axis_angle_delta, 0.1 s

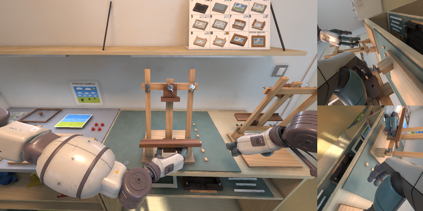R 587 -382 1002, 45 -43 -78, 33 89 -31, 78, tips 21 9 153, 34 107 155, 9 107 154. L 621 -49 990, 97 0 -24, 0 100 -1, 52, tips 22 -23 153, 34 -95 155, 9 -95 154. Base. Head 0 30. Camera 217 0 1443, 87 0 -50, 0 -100 0

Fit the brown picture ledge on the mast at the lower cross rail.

right position: 0.0 0.0 0.0; thumb: 0.0 0.0 0.0; index: 0.0 0.0 0.0; middle: 0.0 0.0 0.0
left position: 0.6 0.0 -0.2; rotation: 0.71 0.71 0.00 0.7; gripper: 3.7; thumb: 0.1 -3.5 -0.9; index: -0.1 1.8 -0.3; middle: -0.1 1.7 -0.5
base: 0.0 0.0 0.0
